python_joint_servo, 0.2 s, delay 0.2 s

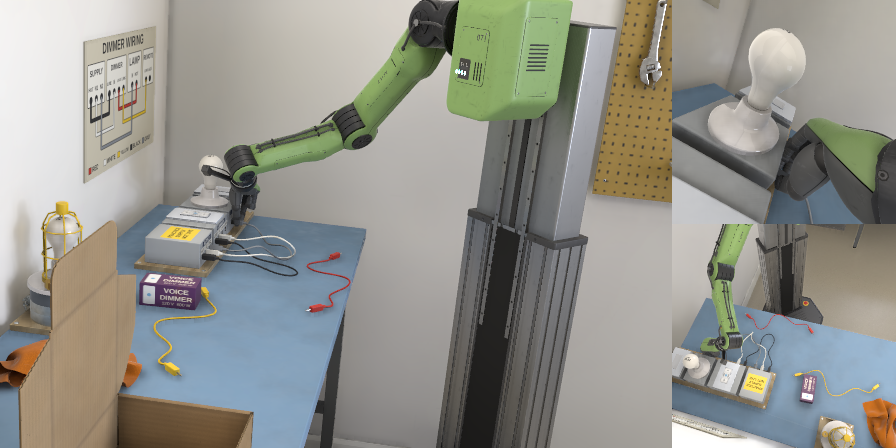R joints 1 39 70 -97 125, 295 -573 45, -3 -16 -99, -69 -71 14, 6, tips 13 35 124, 23 56 126, 8 56 125, -10 43 56. Torso joints 833. Base. Camera 1363 1230 701, -58 -76 -30, -81 58 9
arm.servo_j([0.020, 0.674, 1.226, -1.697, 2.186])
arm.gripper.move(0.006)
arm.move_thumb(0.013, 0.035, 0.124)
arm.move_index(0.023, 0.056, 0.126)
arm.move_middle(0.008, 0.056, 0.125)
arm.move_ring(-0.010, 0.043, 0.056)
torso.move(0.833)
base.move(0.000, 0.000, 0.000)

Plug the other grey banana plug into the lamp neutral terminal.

arm.servo_j([-0.011, 0.678, 1.276, -1.711, 2.200])
arm.gripper.move(0.000)
arm.move_thumb(0.018, 0.060, 0.114)
arm.move_index(0.021, 0.042, 0.120)
arm.move_middle(0.006, 0.045, 0.119)
base.move(0.000, 0.000, 0.001)
